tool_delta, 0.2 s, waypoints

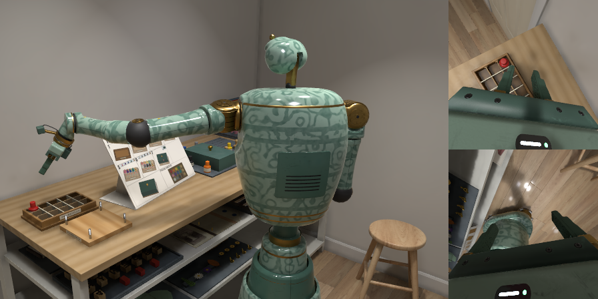R 425 882 1765, 0 100 0, 99 0 12, 110. L -650 563 1390, -57 82 -8, -16 -1 99, 36. Base. Camera 1573, 1 32 95, 100 -2 0

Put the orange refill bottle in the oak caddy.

R500500500500500500500 L485575431505490493500 B500500500
